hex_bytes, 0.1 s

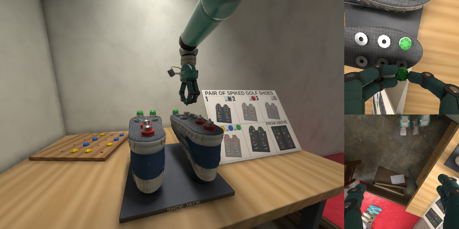R 325 -90 12, 0 100 0, -69 0 72, 126, tips 0 -75 146, 12 74 147, -12 74 147. L 61 47 471, -1 100 -1, -33 0 94, 15, tips 0 18 130, 12 -14 131, -12 -14 131. Base. Head 46 11. Camera 257, 0 19 98, 100 0 0

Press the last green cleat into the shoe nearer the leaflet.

8008008008008008000008008008008008008008008008007FE800834800800800FF3800800800800800800800800800800800800800800
